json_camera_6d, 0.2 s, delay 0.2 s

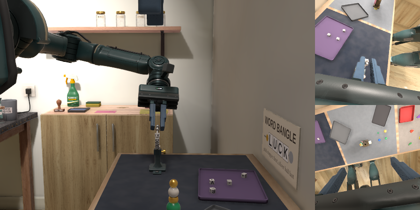R -5 -106 375, 0 99 14, -3 14 -99, 110. L 0 52 891, -2 78 -62, -100 -8 -7, 14. Base. Camera 1008, 0 -99 -14
{"right": {"position": [-0.005, -0.106, 0.375], "rotation": [0.999, 0.003, -0.035, -0.035, 0.141, -0.989], "gripper": 0.110}, "left": {"position": [0.000, 0.052, 0.891], "rotation": [0.098, -0.620, -0.779, -0.995, -0.075, -0.065], "gripper": 0.014}, "base": [0.000, 0.000, 0.000]}

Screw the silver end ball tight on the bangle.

{"right": {"position": [-0.005, -0.106, 0.375], "rotation": [0.999, 0.003, -0.035, -0.035, 0.141, -0.989], "gripper": 0.110}, "left": {"position": [0.004, 0.054, 0.893], "rotation": [0.786, -0.368, -0.497, -0.618, -0.499, -0.607], "gripper": 0.008}, "base": [0.000, 0.000, 0.000]}
